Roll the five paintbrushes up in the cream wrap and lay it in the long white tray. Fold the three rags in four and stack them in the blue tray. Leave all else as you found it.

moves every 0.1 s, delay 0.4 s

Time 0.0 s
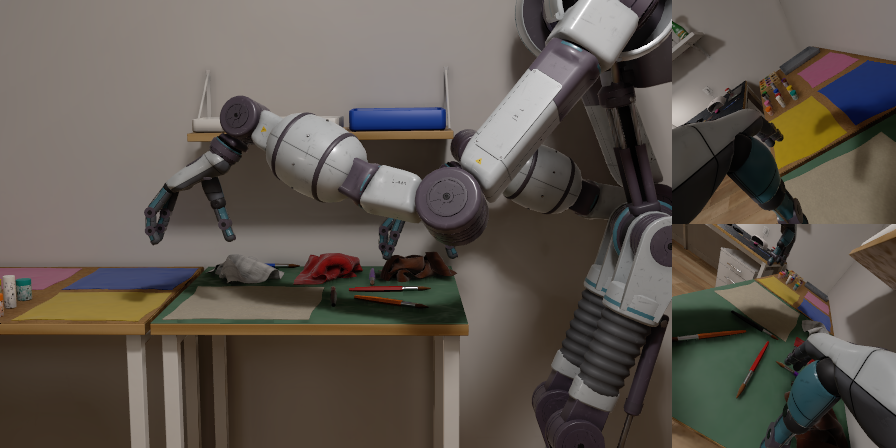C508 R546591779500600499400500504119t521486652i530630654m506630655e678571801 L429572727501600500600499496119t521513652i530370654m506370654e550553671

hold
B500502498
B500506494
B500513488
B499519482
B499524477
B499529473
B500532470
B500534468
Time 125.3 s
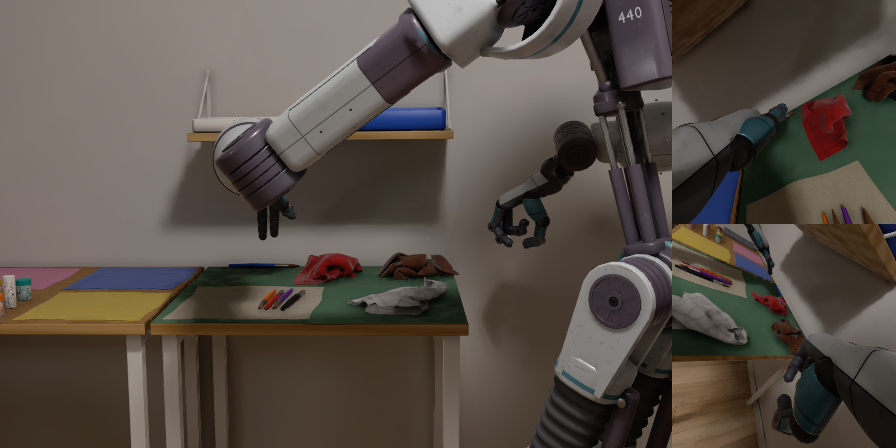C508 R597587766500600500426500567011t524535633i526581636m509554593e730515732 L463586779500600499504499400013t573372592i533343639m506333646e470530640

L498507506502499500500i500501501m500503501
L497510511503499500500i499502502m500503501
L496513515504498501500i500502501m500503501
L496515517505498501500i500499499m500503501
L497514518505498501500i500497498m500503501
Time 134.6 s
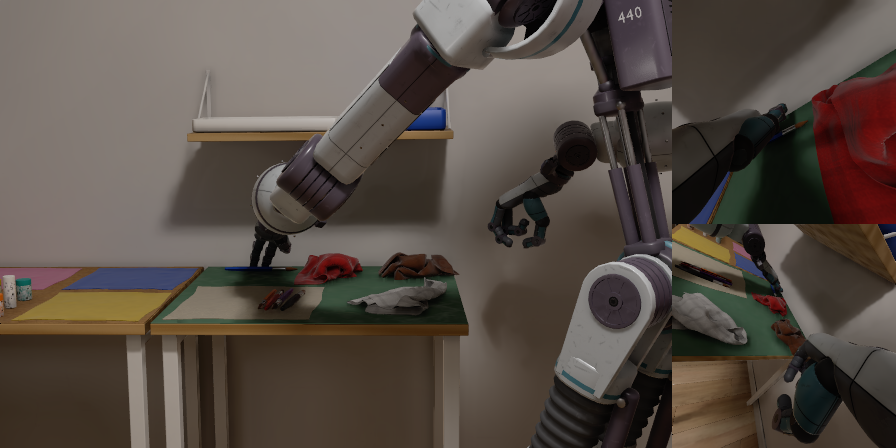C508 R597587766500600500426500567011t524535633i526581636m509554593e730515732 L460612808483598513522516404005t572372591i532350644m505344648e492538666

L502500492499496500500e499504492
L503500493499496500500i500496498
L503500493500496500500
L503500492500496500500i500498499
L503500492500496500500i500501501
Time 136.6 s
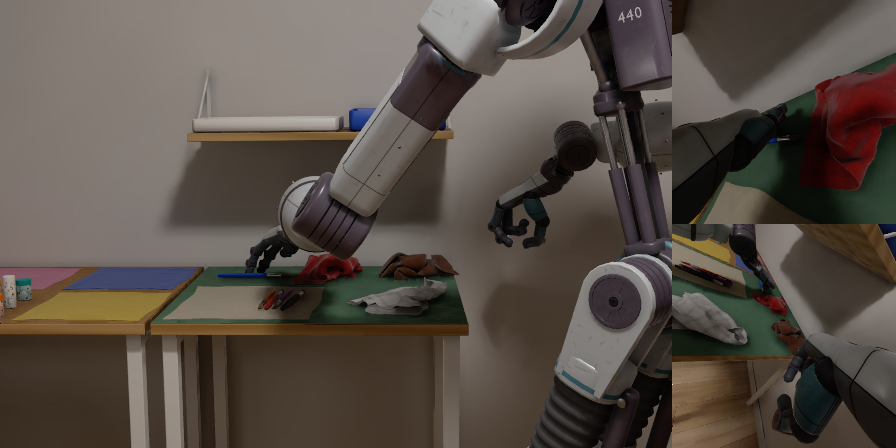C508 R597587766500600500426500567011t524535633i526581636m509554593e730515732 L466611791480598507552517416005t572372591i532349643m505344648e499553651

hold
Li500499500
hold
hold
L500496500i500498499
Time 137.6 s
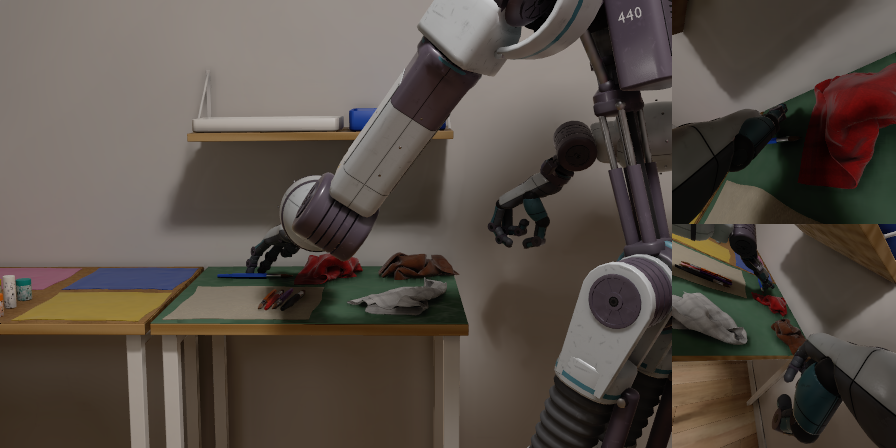C508 R597587766500600500426500568011t524535633i526581636m509554593e730515732 L466610791480598506553516416005t572372592i532349643m505344648e499553650

L493490504498510495500i500501501
L492492505498510495500i500502501
L491492506498511495500i500501501
L490493505497511495500i500499500
L489494505497510495500i500499500
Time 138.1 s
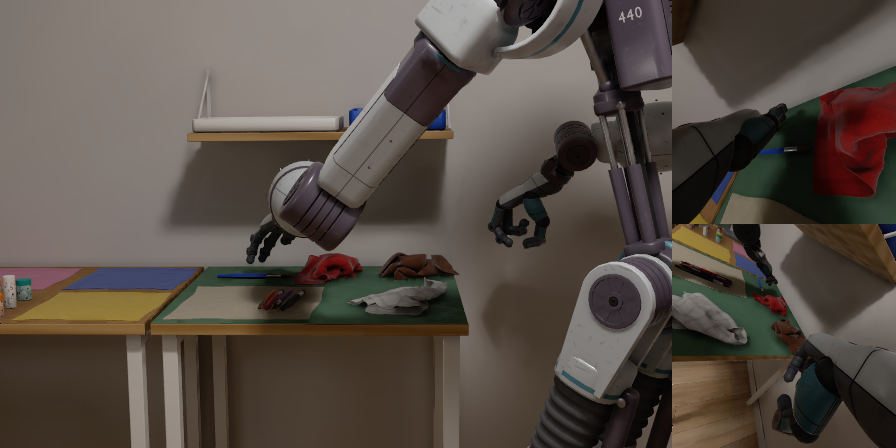C508 R597587766500600500426500567011t524535633i526581636m509554593e730515732 L465603793484599506545512411005t572372591i532349643m505344648e493549651

L488495506498510495500i500499500
L488496506498510495500i500499499
L488497506498509496500
L490498505499507497500i500497498
L493499504499505497500
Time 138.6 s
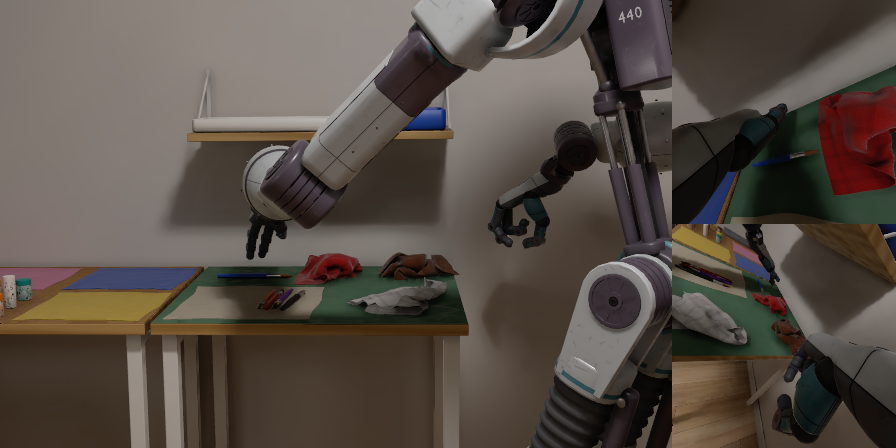C508 R597587766500600500426500568011t524535633i526581636m509554593e730515732 L460600796493600503527504404005t573372592i532350644m505344648e486540655

L496500502
hold
hold
hold
Lt503502502i500498499m500502501
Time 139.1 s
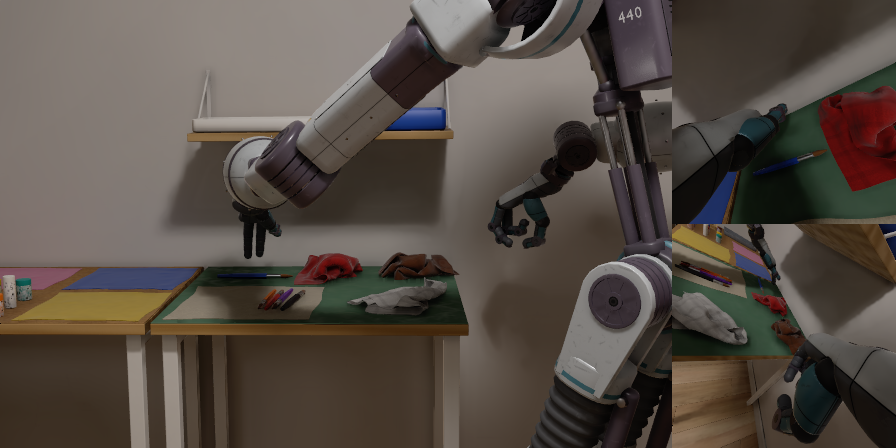C508 R597587766500600500426500568011t524535633i526581636m509554593e730515732 L455599798500600500513500401005t573372592i532350644m505344648e484533662

Lt522522514i497504502m500527507
Lt526557536i493512506m500571496
Lt502592554i491519509m502594460
Lt450611550i493517507m503570444
Lt431590529i496510504m503533450
Lt441555507m501507477
Lt474525496m501502492
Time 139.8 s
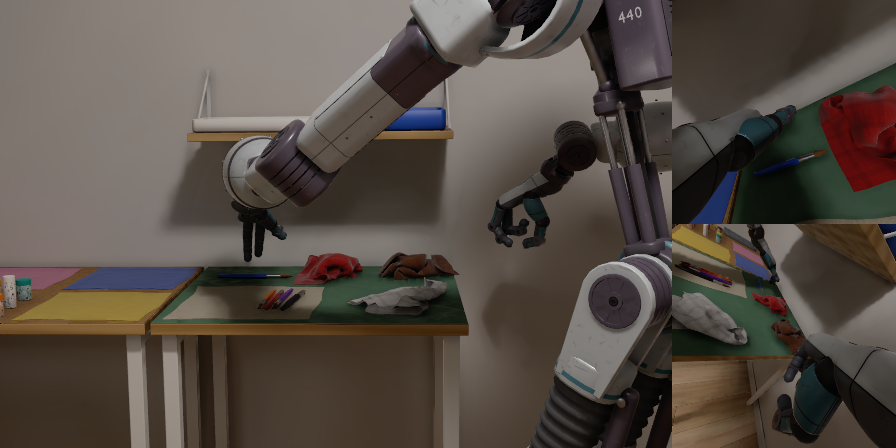C508 R597587766500600500426500567011t524535633i526581636m509554593e730515732 L455599798500600500514500401007t591391605i529354646m505374655e484532663

Lt487510497m500500497
Lt494497500i500503501m500500498
Lt495491501i499506501
L499501501500501500500t498487501i499509501
L499501502t499488500i499510500
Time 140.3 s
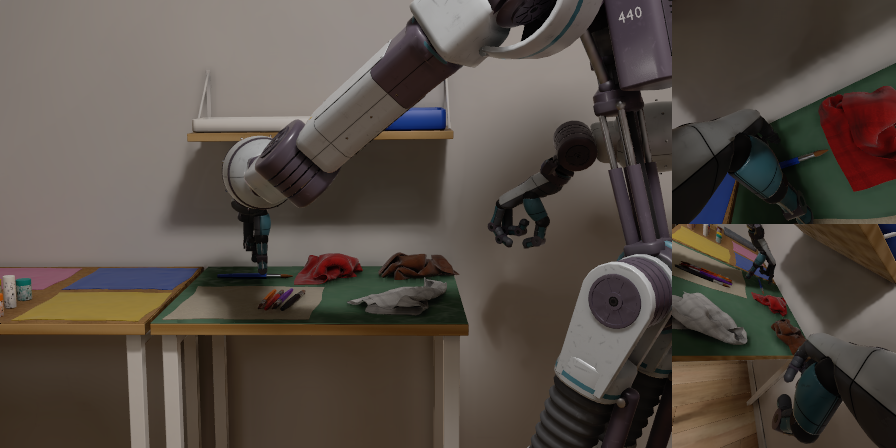C508 R597587766500600500426500567011t524535633i526581636m509554593e730515732 L455599798500600500514500401081t528510653i522372653m508445595e484532663

L499501502500501500500t500489500i500507499
L499502502500502500500t500490500
L498502502t500491499i500504499
L499502502500501500500t500490494i500507500
L499502501500502500500t501489487i500509496
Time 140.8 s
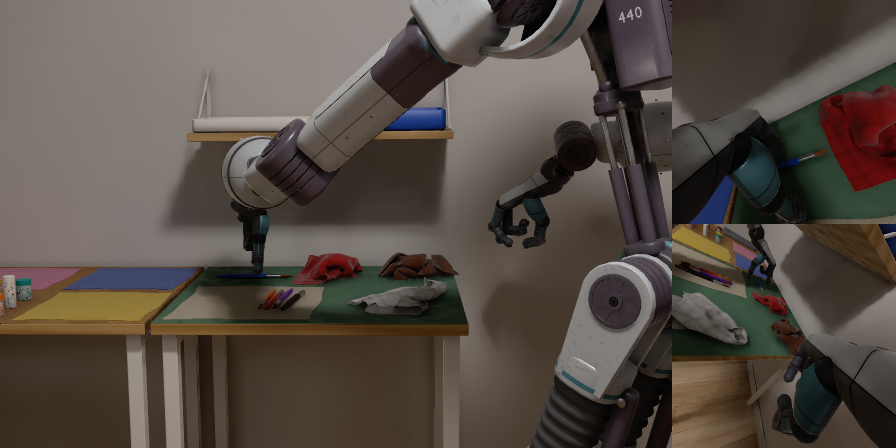C508 R597587766500600500426500567011t524535633i526581636m509554593e730515732 L455599799500600500513500401065t521500653i521384656m508445593e484532664

L499502501t502490483i501511490
L498501502500501500500t502494486i502510485
L499502502500501500500t502494491i503509484
L499502502500502500500t501492497i503509490
L499502502t500490498i502509495
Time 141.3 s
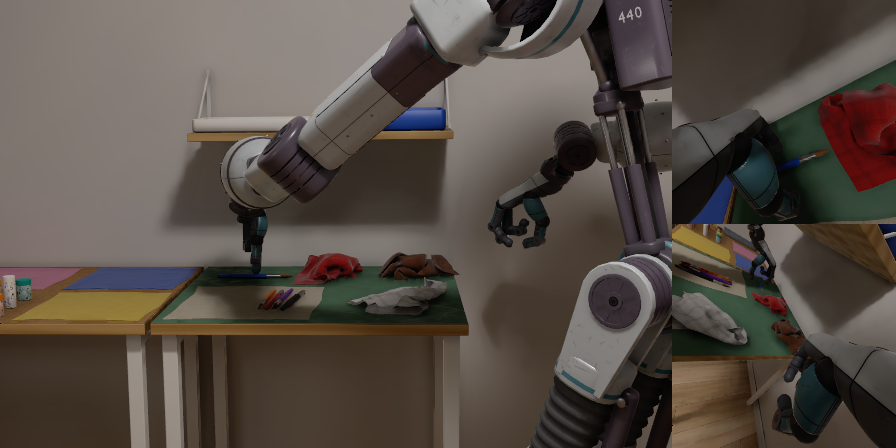C508 R597587766500600500426500568011t524535633i526581636m509554593e730515732 L454600800500600500509500400043t522483648i521395654m508445593e484531666

L498501502500501500500t500491499i501510499
L499501502500502500500t500495500i500505500
L499501502i500505500
L498502502500501500500t500501500
L498502502500501500500t500500499
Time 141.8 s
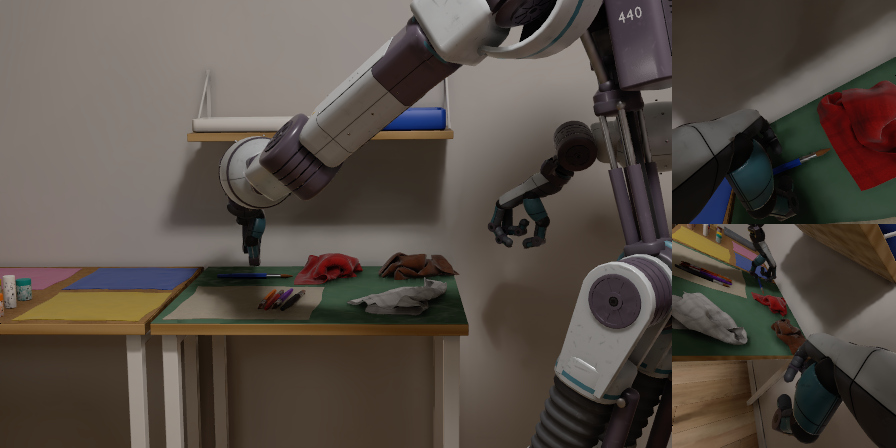C508 R597587766500600500426500568011t524535633i526581636m509554593e730515732 L453601801500600500507500400022t524471634i525411635m508445593e485530668

L499501502500502501500t500503500i500501500
L499502501t500499499i500503499m500500499
L499503501500501500500t500499500i500499500m500501500
L499502502500502500500t500499500i500501500m500500499
L499501502t500499501i500499501m500500501
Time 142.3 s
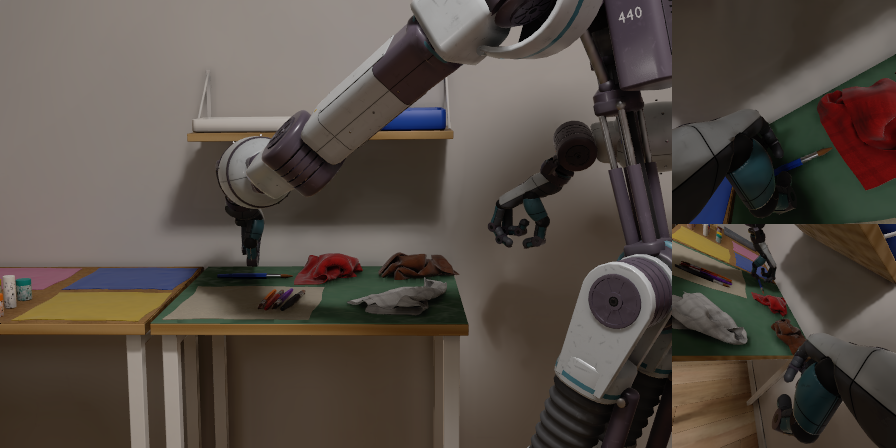C508 R597587766500600500426500568011t524535633i526581636m509554593e730515732 L453602802500600500504500400014t524467633i526419635m508446593e486528670

L499501502500501500500
L499502502500501500500t500499500i500499500
L499502502500502500500
L498502502
L498501502500501500500
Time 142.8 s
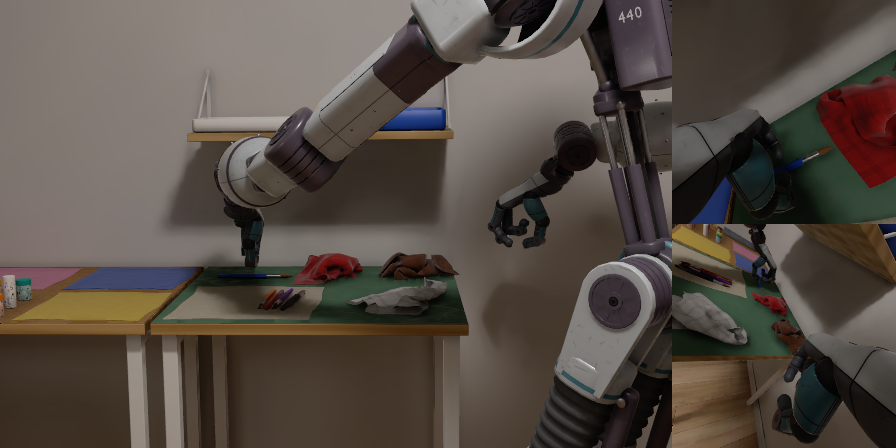C508 R597587766500600500426500568011t524535633i526581636m509554593e730515732 L452603803500600500501500400013t524466633i526419635m508446592e487527672

L499501502500502500500
L499501502
L499502502500501500500
L499502501500501500500
L499501501
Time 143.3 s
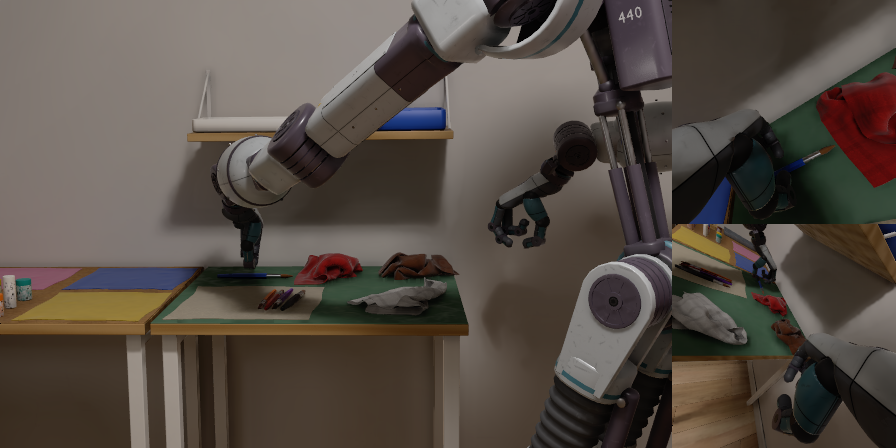C508 R597587766500600500426500568011t524535633i526581636m509554593e730515732 L451604804500600500499500400012t524465633i526419635m508446593e488525675

hold
hold
hold
L499504500
L499507501
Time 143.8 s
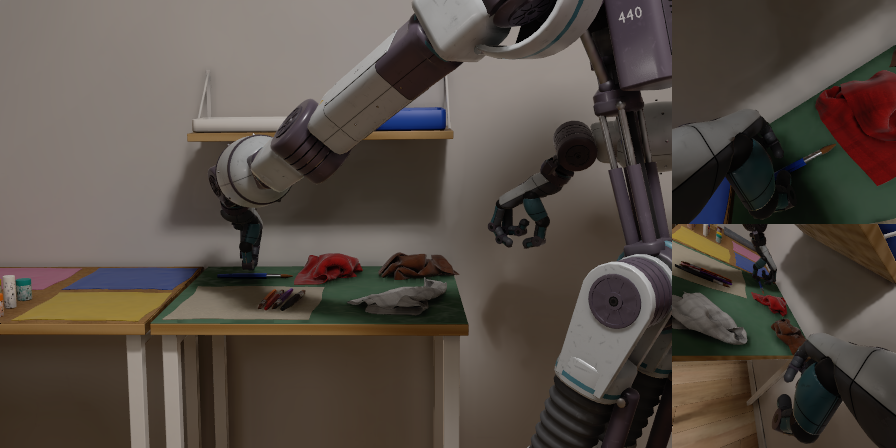C508 R597587766500600500426500567011t524535633i526581636m509554593e730515732 L451605805500600500496500400012t524465633i526419635m508446593e490524678

L499509501
L500508501
L499508501
L499507501
L500504501
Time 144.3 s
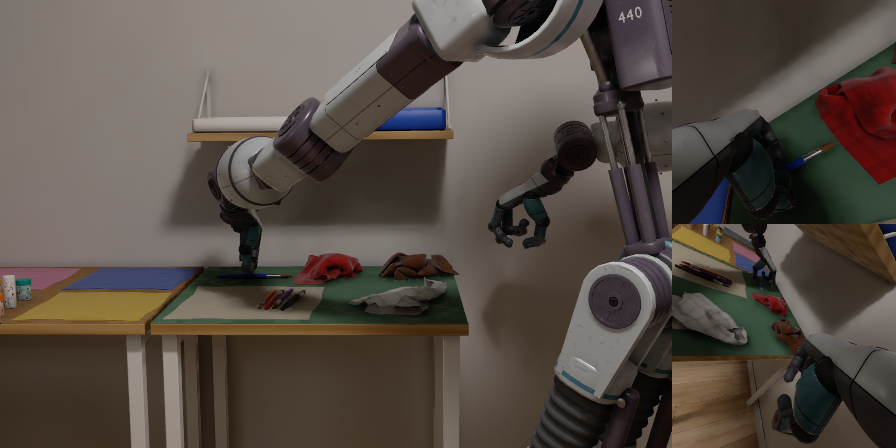C508 R597587766500600500426500568011t524535633i526581636m509554593e730515732 L451607805500600500496500400012t524465633i526419635m508446593e491523679

hold
hold
hold
L500501499
hold
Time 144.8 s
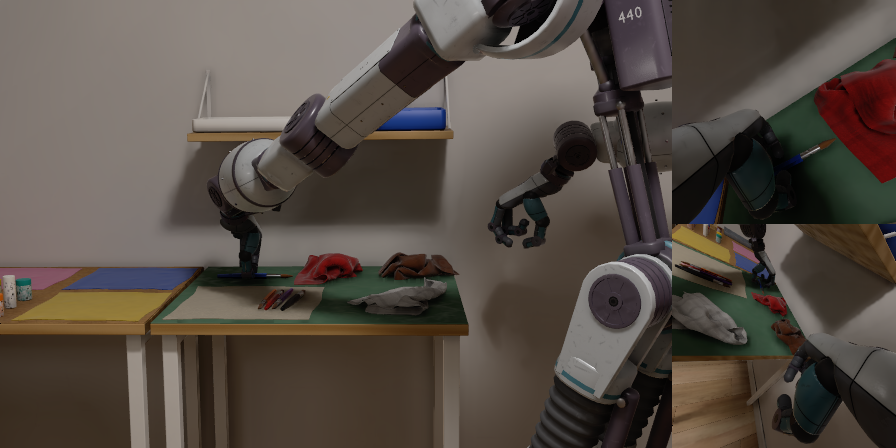C508 R597587766500600500426500568011t524535633i526581636m509554593e730515732 L450610805500600500496500400012t524465633i526419635m508446593e493522683

L500502500
hold
L500501500
L500501500
L500502500
hold
